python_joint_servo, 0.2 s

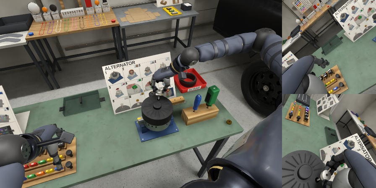R joints 86 45 -93 114 64 -52 38, 517 -75 246, 0 5 -100, 77 64 3, 16, tips 14 32 124, 24 64 126, 6 61 125, -10 43 56, -22 42 51. L joints 73 92 -66 116 91 -59 5, 459 400 322, 0 0 -100, -94 34 0, 96, tips 15 12 123, 24 -106 124, 6 -106 125, -10 -40 66, -22 -39 59. Torso joints 838. Base. Camera 101 313 804, 58 -39 -71, -59 -81 -4
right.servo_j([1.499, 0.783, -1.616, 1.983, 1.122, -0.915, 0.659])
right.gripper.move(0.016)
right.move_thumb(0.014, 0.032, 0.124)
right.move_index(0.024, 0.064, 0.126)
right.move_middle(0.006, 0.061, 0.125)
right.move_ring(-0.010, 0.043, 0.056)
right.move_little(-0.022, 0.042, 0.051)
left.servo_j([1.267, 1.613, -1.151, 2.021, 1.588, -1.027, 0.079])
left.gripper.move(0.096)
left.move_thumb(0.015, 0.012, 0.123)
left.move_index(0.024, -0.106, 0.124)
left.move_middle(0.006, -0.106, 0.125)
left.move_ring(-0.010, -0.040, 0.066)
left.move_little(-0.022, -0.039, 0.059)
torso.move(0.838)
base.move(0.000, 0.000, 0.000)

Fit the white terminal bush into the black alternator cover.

right.servo_j([1.469, 0.783, -1.625, 1.974, 1.093, -0.891, 0.661])
right.gripper.move(0.001)
right.move_thumb(0.018, 0.056, 0.115)
right.move_index(0.021, 0.049, 0.121)
right.move_middle(0.006, 0.051, 0.121)
right.move_little(-0.021, 0.041, 0.051)
left.servo_j([1.267, 1.614, -1.151, 2.021, 1.588, -1.027, 0.078])
left.move_thumb(0.016, 0.011, 0.123)
left.move_middle(0.006, -0.107, 0.125)
left.move_ring(-0.010, -0.040, 0.065)
left.move_little(-0.021, -0.039, 0.059)
